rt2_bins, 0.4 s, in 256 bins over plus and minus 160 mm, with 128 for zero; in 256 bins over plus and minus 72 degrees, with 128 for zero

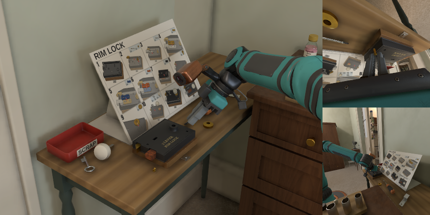R 733 -14 76, 19 59 -78, -95 30 0, 8. Base. Camera -200 497 725, 79 -35 -50, -40 -92 1

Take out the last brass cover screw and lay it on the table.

0 133 121 114 101 134 158 255 128 128 128
